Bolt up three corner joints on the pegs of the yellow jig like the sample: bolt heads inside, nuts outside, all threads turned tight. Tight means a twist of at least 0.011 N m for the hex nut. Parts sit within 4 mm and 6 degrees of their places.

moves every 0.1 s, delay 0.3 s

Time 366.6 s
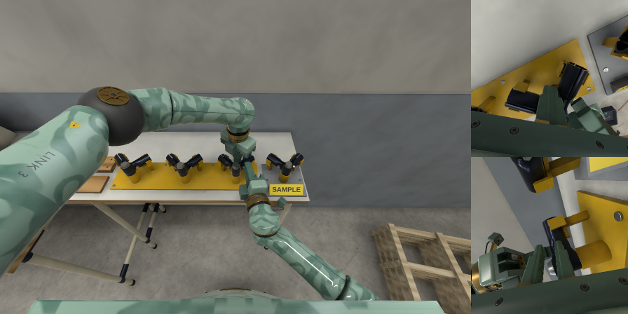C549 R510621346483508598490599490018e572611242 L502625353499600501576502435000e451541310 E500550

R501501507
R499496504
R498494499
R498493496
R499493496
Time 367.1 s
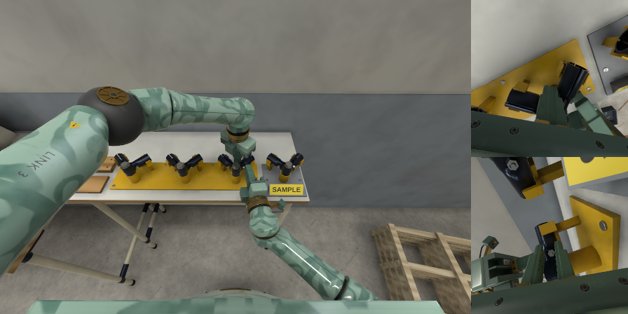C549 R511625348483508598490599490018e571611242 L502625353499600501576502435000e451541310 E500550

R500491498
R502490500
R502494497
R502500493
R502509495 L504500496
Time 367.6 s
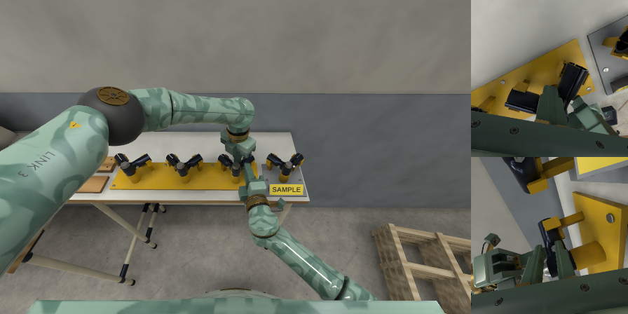C549 R510622347483508598490599490019e571611242 L502625353499600501576502435000e451541310 E500550

R502514500
R502509506
R502501508
R500496504
R498494498
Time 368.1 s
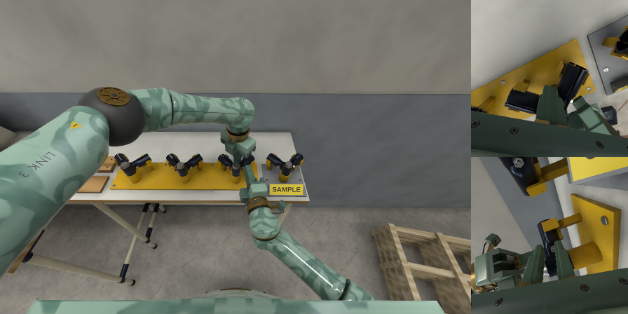C549 R511624346483508598490599490018e571611241 L502625353499600501576502435000e451541310 E500550

R498494496
R499493497
R500491499
R501489499
R502492497
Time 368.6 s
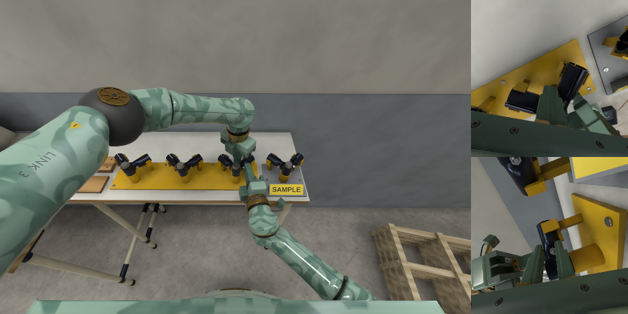C549 R510623347483508598490599490019e571611242 L502625353499600501576502435000e451541310 E500550

R502501494
R502510495
R502514499
R503509500
hold
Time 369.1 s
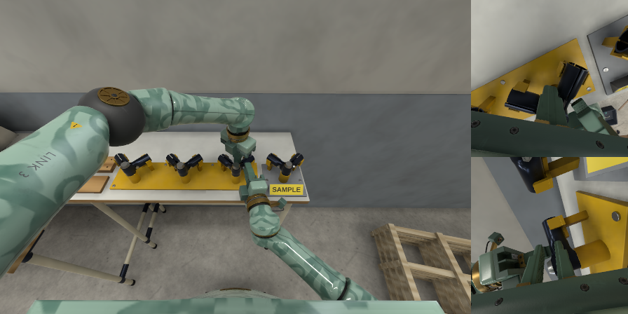C549 R511621346483508598490599490018e571611240 L502625353499600501576502435000e451541310 E500550

R502499499
hold
hold
R500500502495500505500e502499503
R499500504490500510500
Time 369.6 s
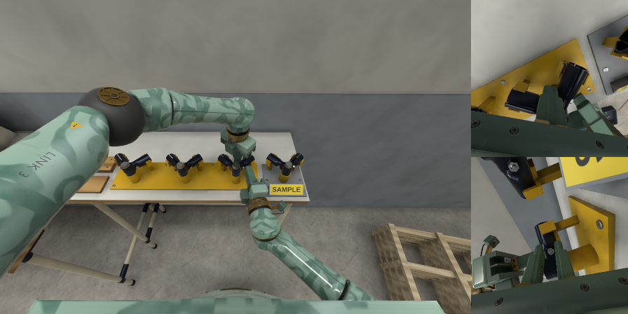C549 R511625346483508598490599490018e571611240 L502625353499600501576502435000e451541310 E500550

R499500504493500507500
R498500502
R499500500499500501500
hold
hold
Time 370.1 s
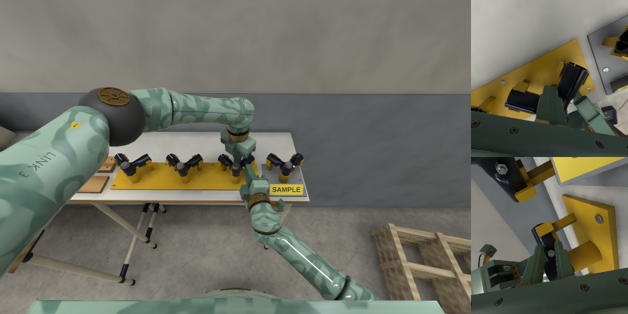C549 R511625348482515597481596481018e571611242 L502625353499600501576502435000e451541310 E500550

R501499499500500500482
hold
hold
hold
hold
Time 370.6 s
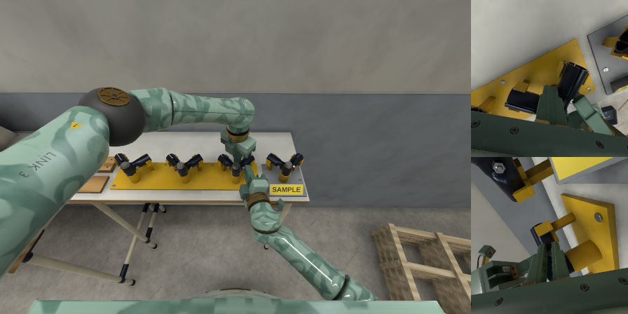C549 R511625348482516597480596480009e571611242 L502625353499600501576502435000e451541310 E500550

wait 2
R501499499496500504500
R501500499492500509500
R501500499490500511500
R501500499489500512500 L504500495
R500500499489500512500
R500499498490500510500 L504500495
R500499498494500506500
